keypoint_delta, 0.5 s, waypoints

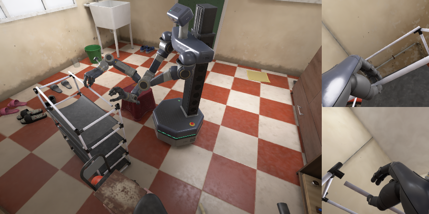R -319 663 828, -60 -13 -79, 13 -99 7, 31, tips 15 24 125, 23 70 126, 7 70 125, -10 40 66, -21 39 59. L -502 637 924, -37 87 -32, 48 47 74, 7, tips 14 -32 125, 24 -53 126, 6 -55 125, -10 -43 56, -22 -42 51. Base. Camera 1392, 1 67 74, 100 -1 0

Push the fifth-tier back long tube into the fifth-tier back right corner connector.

R494498491500496500498505499t500500500r500500500l499501499 L499497502500497494507504503t502489497i499506498m499504498r500501500l501501501 B500500500
